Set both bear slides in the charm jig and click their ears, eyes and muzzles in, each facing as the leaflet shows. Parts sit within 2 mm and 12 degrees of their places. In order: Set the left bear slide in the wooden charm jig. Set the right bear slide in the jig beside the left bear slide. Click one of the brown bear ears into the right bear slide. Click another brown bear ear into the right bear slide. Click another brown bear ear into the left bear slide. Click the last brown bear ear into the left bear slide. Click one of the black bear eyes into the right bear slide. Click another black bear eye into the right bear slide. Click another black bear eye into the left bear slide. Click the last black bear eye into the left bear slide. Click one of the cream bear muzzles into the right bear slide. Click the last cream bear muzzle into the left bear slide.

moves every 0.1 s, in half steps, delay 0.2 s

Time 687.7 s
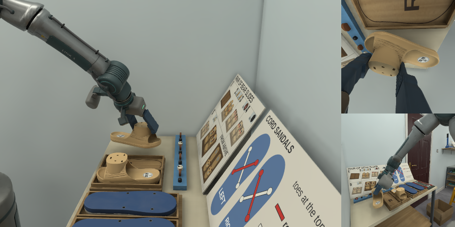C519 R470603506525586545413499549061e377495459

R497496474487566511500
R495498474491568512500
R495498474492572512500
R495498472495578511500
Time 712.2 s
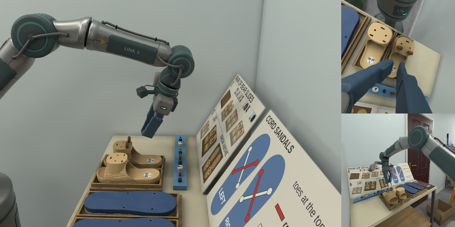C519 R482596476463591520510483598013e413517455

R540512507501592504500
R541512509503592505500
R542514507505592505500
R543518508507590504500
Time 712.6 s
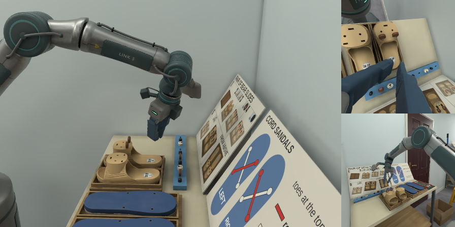C519 R491599478480590539569485571013e411515451

R545524508508588502500
R545530508508582502500
R543534510508570500500
R535534508504546499500
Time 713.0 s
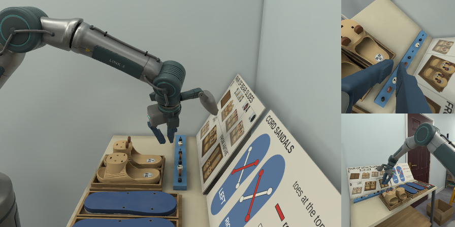C519 R501604480506587548598486514013e408512449

R521526506502524499500
R510514503
hold
hold
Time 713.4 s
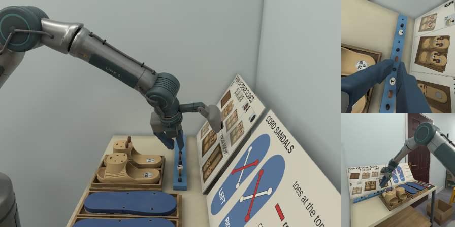C519 R507610481519585548598486484013e409513450

hold
hold
R500504515
R504510530
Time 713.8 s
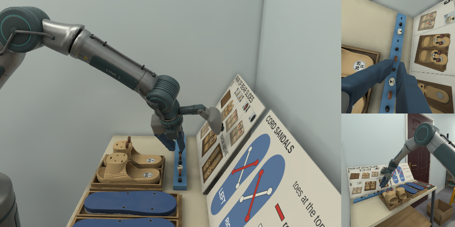C519 R507610481520585548598486485013e409513450

R506516545
R508518548498500499500
R505524535
R502526517
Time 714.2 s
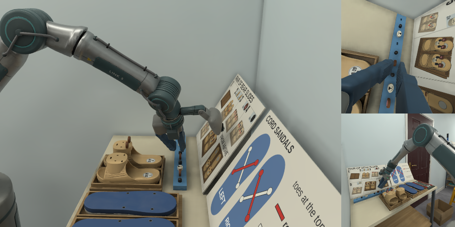C519 R509613488520586548598486485013e411515454

R498526506
R498524501
R498520499
R500512500
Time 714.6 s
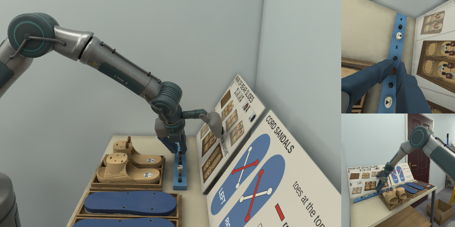C519 R509619491520586547598486485013e414518455

hold
R498498501
R496498501500500500493
hold
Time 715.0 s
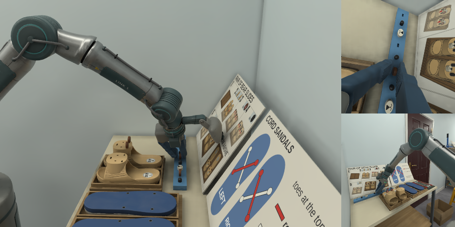C519 R510622491520586547598486485013e414519455

hold
hold
hold
hold
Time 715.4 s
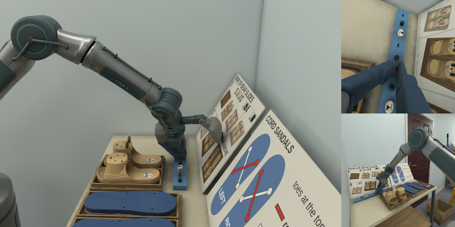C519 R510622491520586547598486485006e414519455

R498492499
R498486499
R498482499
R498478501
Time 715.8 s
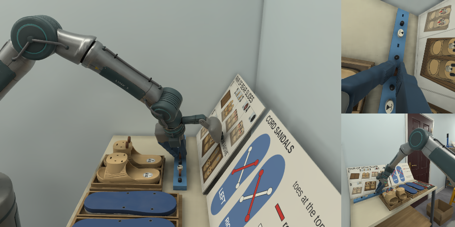C519 R510621491520586547598486485006e414518455

R498466501
R496450501500498500500
R488430497496482499500
R479414492490464499500
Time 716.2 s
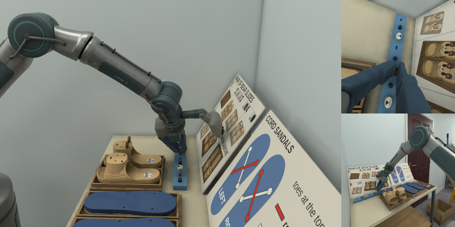C519 R510616491520586547598486485006e413517455

R466416487484440498500
R457432484481422495500
R453452481481414493500
R451464480484412491500
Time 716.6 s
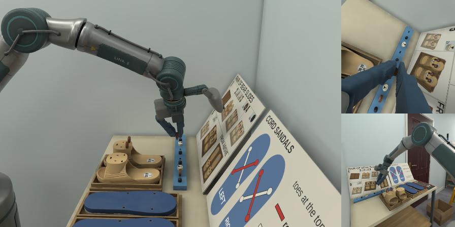C519 R504599488504590543596484525006e410514455

R450474480488410491500
R450480480491410489500
R451484480494410490500
R451488480498410493500
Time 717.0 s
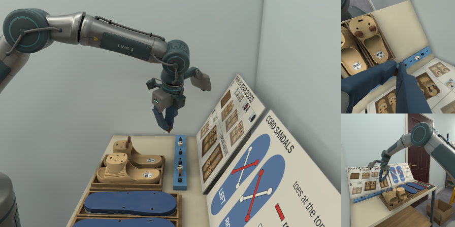C519 R495593484487594530561483578006e409514456

R451492480501408498500
R451494480502408501500
R451494480501408504500
R450494480500408508500
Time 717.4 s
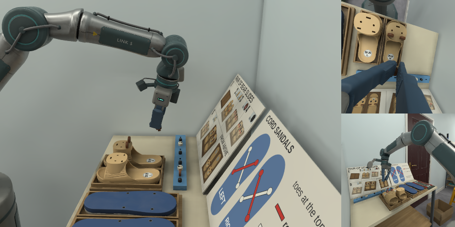C519 R485592479474595517500482598006e409513458

R450496480496406514500
R451498480494406515500
R451500482489406516500
R450502480486406515500
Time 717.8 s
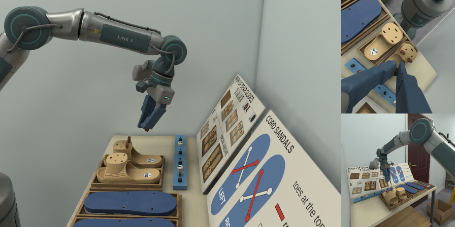C519 R476591475463593494440482578006e408513462

R453506481482410514500
R459508483483420510500
R470512488486442506500
R479512492491464504500
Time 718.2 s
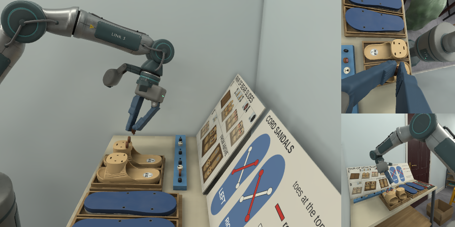C519 R467592471469587462407480530006e400508469

R490508497
hold
R498498499500500500500
hold
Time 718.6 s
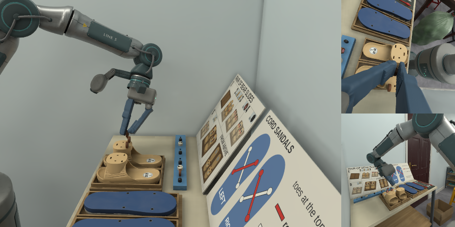C519 R465594470475585453403480515006e397506470

R497498497
R495502486
R493506471
R492510454
R490512447
R492520461
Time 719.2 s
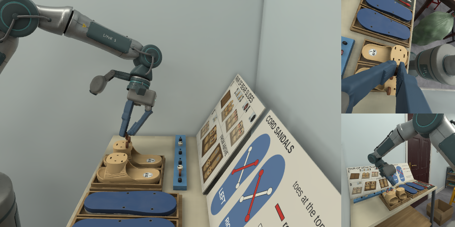C519 R465595466475585453403479515006e396506468

R495526480
R497526495
R496520499
R496514501
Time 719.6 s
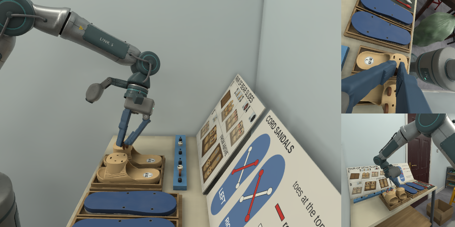C519 R464600459475585454403479515006e397506466

R498510501
R498508501
R498508499
R498504499
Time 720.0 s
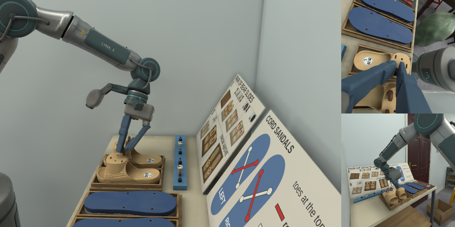C519 R464604459475585453403479515006e398506466

hold
hold
R496498501
R496498501500500500507
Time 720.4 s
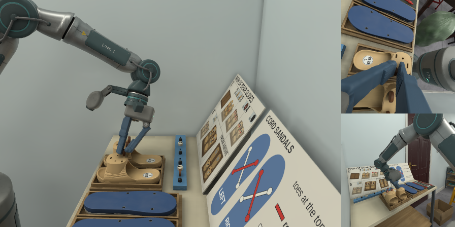C519 R464604459475585453403479515006e398506466

hold
R496498501
hold
R496494501
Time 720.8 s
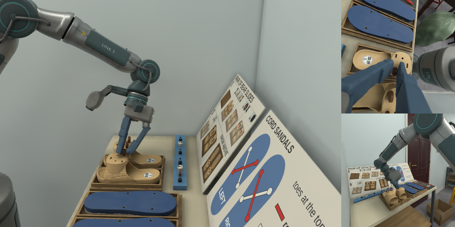C519 R463605459475585453403479515013e398506466

R498484501
R496474499
R496464499
R498460499500504500500
R508464500502522499500
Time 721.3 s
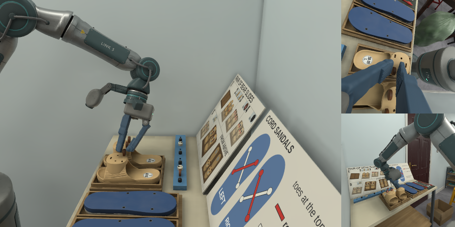C519 R463601459475585453403479515013e396505466

R517472498505544497500
R528480495507568496500
R533488494507584496500
R536496495506592493500
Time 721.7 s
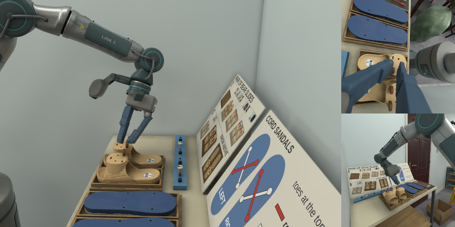C519 R466595459467586462408480535013e401508463

R536500495504594493500
R536500495504594493500
R535504495502594492500
R536506495500592494500
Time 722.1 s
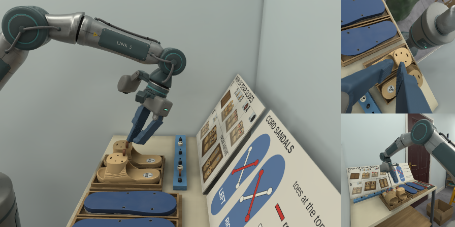C519 R474594458455589492448482584013e411515454

R536506497499592496500
R536508495499592498500
R536508495500592500500
R538510496499590502500
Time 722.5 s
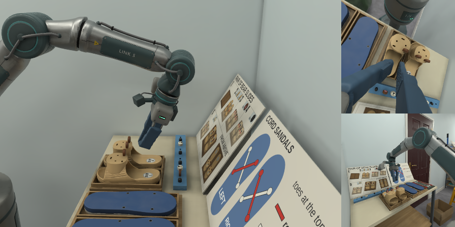C519 R482596457463591520511483598013e412517447

R538512496501590504500
R538514496503590505500
R541514495505590505500
R543518493507590504500
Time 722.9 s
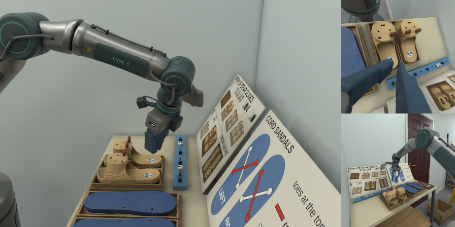C519 R489599456478590537563484576013e412516442

R545522494507590504500
R545530494508582502500
R543532495506570500500
R532532496504546499500
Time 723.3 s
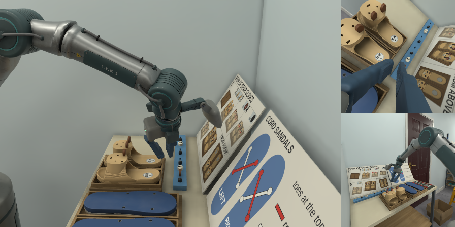C519 R500604455506587548598486514013e408513439

R521526498502524499500
R511516499
hold
hold
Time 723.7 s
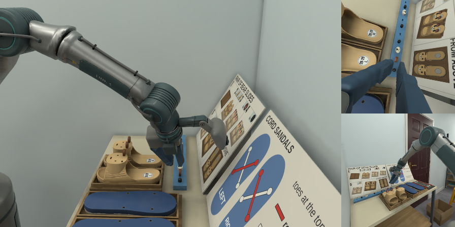C519 R506610454520586548598486484013e409514438

hold
R500502515
R502510530
R504516545
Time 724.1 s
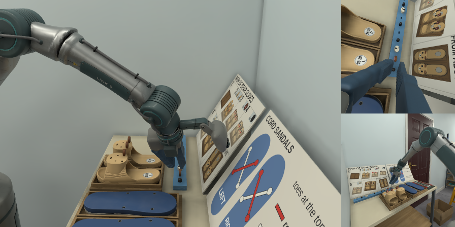C519 R507611454520586548598486485013e409514439

R506520547
R505524535
R501526519
R498526506
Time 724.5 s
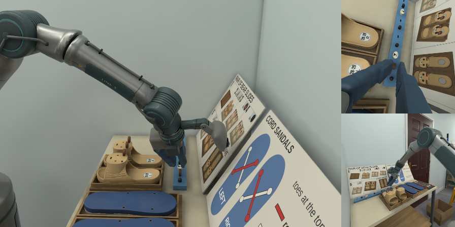C519 R508615463520586548598486485013e411516442

R498524501
R498518499
R498512499
hold
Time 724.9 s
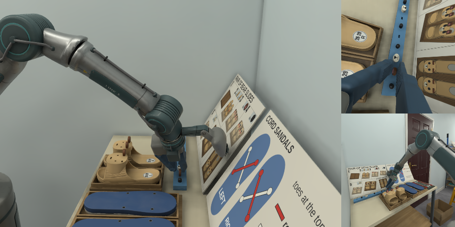C519 R508621464520586548598486485013e413518442

hold
hold
R498498501498500499493
hold
